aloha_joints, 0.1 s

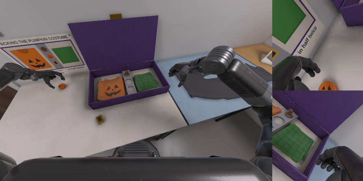R joints 55 59 -42 125 61 -82 34, 437 -222 990, 0 0 -100, 94 34 -1, 68, tips 15 6 124, 21 88 125, 4 88 126, -13 89 122, -28 91 109. L joints 74 67 -86 49 123 -49 -53, 528 581 859, 0 0 -100, -94 34 0, 71, tips 15 -4 125, 24 -90 125, 6 -90 125, -10 -41 66, -21 -39 59. Torso joints 293. Base. Head 0 52. Camera 86 1 1374, 58 0 -81, 0 -100 0
[1.297, 1.168, -1.502, 0.851, 2.148, -0.859, -0.925, 0.74, 0.015, -0.004, 0.125, 0.024, -0.090, 0.125, 0.006, -0.090, 0.125, -0.010, -0.041, 0.066, -0.021, -0.039, 0.059, 0.953, 1.026, -0.727, 2.186, 1.067, -1.436, 0.599, 0.70, 0.015, 0.006, 0.124, 0.021, 0.088, 0.125, 0.004, 0.088, 0.126, -0.013, 0.089, 0.122, -0.028, 0.091, 0.109, 0.293, 0.000, 0.000, 0.000, -0.001, 0.906]

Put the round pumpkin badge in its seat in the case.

[1.252, 1.137, -1.483, 0.799, 2.178, -0.846, -0.972, 0.74, 0.015, -0.003, 0.125, 0.024, -0.090, 0.125, 0.006, -0.090, 0.125, -0.010, -0.041, 0.065, -0.021, -0.039, 0.059, 0.953, 1.026, -0.727, 2.186, 1.068, -1.436, 0.599, 0.70, 0.015, 0.006, 0.125, 0.021, 0.088, 0.125, 0.004, 0.088, 0.126, -0.013, 0.088, 0.122, -0.028, 0.091, 0.109, 0.293, 0.000, 0.000, 0.000, 0.001, 0.906]
